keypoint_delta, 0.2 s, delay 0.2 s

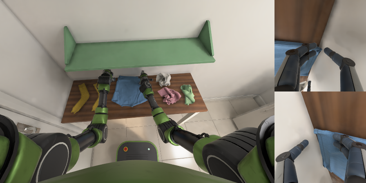R 39 771 626, -13 77 63, -10 62 -78, 65, tips 0 -40 145, 12 40 146, -12 43 146. L -229 738 614, 9 86 51, -28 -47 84, 19, tips 0 19 145, 12 -18 146, -12 -18 146. Base. Camera 1612, 0 85 52, 100 0 0

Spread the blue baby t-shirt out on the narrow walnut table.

R502501500499486510497500507t500500500i500512501m500497500 L500500500499498504501502497t500500500i500500500m500499500 B500500500
